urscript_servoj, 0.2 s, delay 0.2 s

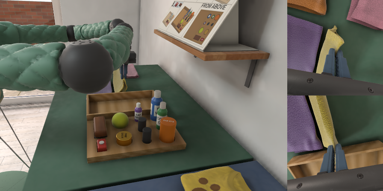R joints 96 27 -92 102 -85 90 -15, 738 22 109, -1 0 -100, 100 0 -1, 5. L joints 82 47 -74 110 88 -102 -28, 738 201 109, 0 0 -100, 100 1 0, 5. Torso joints 522. Base. Camera 587 -893 460, 24 86 -44, 97 -25 4
servoj([1.6761, 0.4694, -1.6006, 1.7858, -1.4757, 1.5630, -0.2556]) # right
rq_move(244) # right
servoj([1.4286, 0.8176, -1.2845, 1.9148, 1.5323, -1.7721, -0.4841]) # left
rq_move(245) # left
set_torso([0.522])
set_base([0.000, 0.000, 0.0000])

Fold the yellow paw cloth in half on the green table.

servoj([1.6613, 0.4486, -1.6058, 1.7080, -1.4915, 1.5579, -0.3129]) # right
rq_move(255) # right
servoj([1.4218, 0.7860, -1.2907, 1.8375, 1.5041, -1.7624, -0.5332]) # left
rq_move(255) # left
set_base([0.000, 0.000, -0.0001])
